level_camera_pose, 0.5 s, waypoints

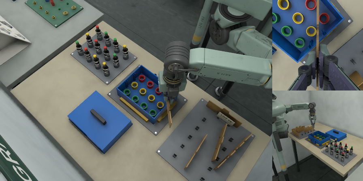R 102 744 369, 0 100 0, 100 0 5, 2. Base. Camera 890, -2 88 47, 100 2 0
R526686342500600500600500505002 B500500500

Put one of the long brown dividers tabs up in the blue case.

R508686353500600500580500559000
